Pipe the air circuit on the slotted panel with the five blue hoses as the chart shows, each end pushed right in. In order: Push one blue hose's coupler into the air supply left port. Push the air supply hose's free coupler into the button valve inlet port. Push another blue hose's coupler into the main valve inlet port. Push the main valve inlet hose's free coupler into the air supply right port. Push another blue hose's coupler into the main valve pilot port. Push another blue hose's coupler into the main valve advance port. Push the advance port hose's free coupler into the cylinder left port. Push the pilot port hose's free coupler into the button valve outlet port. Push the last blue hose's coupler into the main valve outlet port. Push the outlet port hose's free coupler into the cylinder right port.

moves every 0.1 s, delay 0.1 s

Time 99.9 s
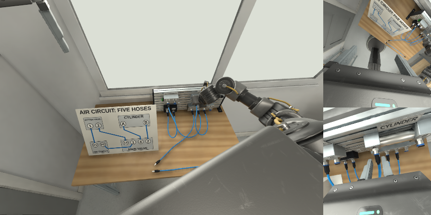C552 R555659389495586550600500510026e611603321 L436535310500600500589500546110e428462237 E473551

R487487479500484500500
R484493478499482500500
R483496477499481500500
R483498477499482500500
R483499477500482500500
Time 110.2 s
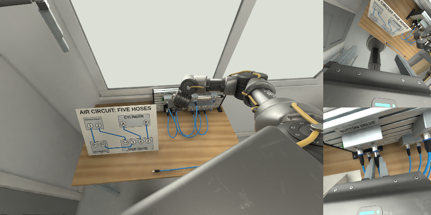C552 R522663385496587550600500509013e585586348 L436534310500600500589500546110e428462238 E473551

R499499509
R499500510
R499500510
R499500510
hold
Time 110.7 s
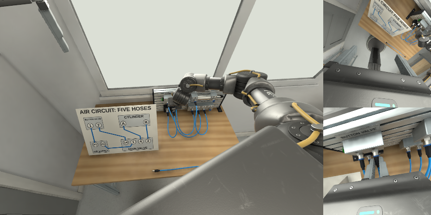C552 R521664389496587549600500509013e585586349 L436534311500600500589500546110e428462238 E473551

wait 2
R500499502
R500499499
R500499497
hold
R500499497
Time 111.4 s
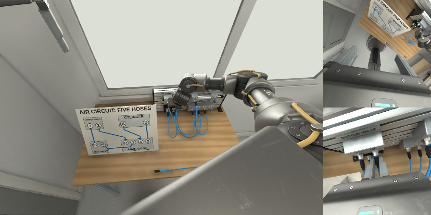C552 R521663388496587550600500508013e585586348 L436535310500600500589500546110e428462237 E473551

hold
hold
hold
R500499497500500500515
R500499497500500500513
hold
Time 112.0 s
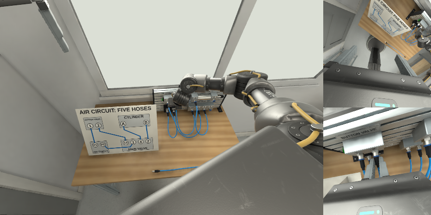C552 R521663388496586550600500508013e585586348 L436535310500600500589500546110e428462237 E473551

hold
R500495498
R500486495
R506479490500502501500
R516476484499506503500e512481503
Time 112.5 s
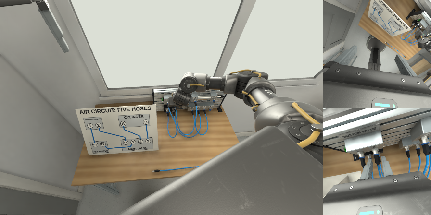C552 R521660387496587550600500508026e585585348 L436534310500600500589500546110e428462237 E473551

R526480478497510504504e517473503
R534487474496514505500e520470501
R537495471495517505500e520471500
R538498469495518504500e517474499
R537500468495518503500e513475499
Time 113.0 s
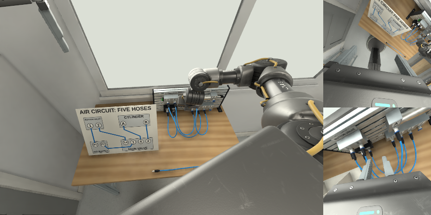C552 R536652375498588547599508488030e594572349 L436534310500600500589500546110e428462238 E473551

R536502468495518502500e509478499
R535505468495519501500e506481501
R534509468496519501500e502483502
R533512468496519500500e499490502
R532516468496518499500e500501500
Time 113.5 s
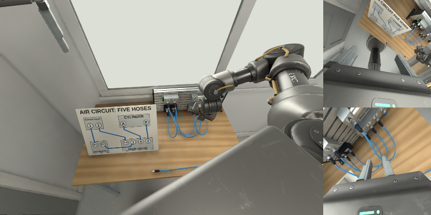C552 R555654358509592538588511454030e600561349 L436534310500600500589500546110e428462238 E473551

R531519469496518498500
R530520470497518498500
R530520470498519498500
R529520469498519497500
R527520469498518497500
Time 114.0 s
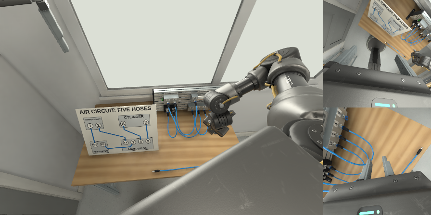C552 R572664340523593528567506426030e601566347 L436534310500600500589500546110e428462238 E473551

R528520468499518496500
R527519469500518496500
R526519468499517496500e499517496
R526518467500517496500
R526517467500517496500
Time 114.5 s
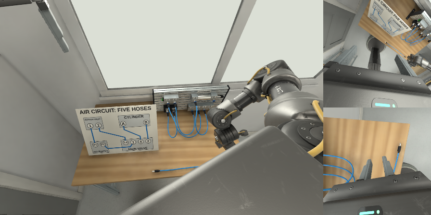C552 R587675323536592516538501408030e600576345 L436534310500600500589500546110e428462238 E473551

R523516469500517496500
R521515471500515496500
R516514478501511497500
R509514486501507498500
R504511493500504499500
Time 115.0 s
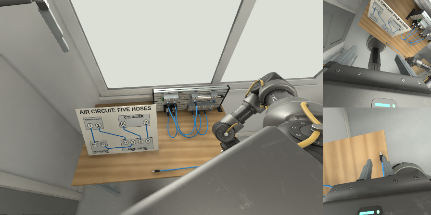C552 R600684308546589505511500401030e601585341 L436534310500600500589500546110e428462238 E473551

R501505498
hold
hold
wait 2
R500507500
R501515500e504509493
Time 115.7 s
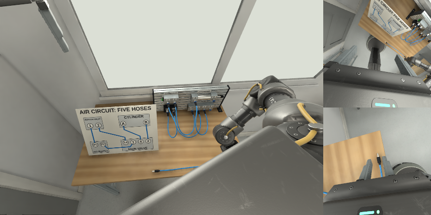C552 R601687306547588504507500400030e601587340 L436534310500600500589500546110e428462238 E473551

R501519499e507512489
R502519499e508512488
R501518500e505510490
R500515500e503509492
R499510500
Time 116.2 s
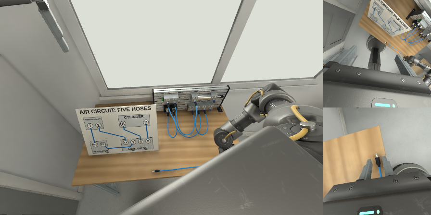C552 R601697306547588503507500400030e604593335 L436534310500600500589500546110e428462238 E473551

R499507500
hold
R500501500
R501501500500500500470
hold
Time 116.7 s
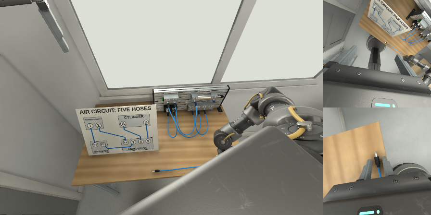C552 R601700306547588504507500400030e604595334 L436535310500600500589500546110e428462238 E473551

hold
hold
hold
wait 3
R500492500
R501483501
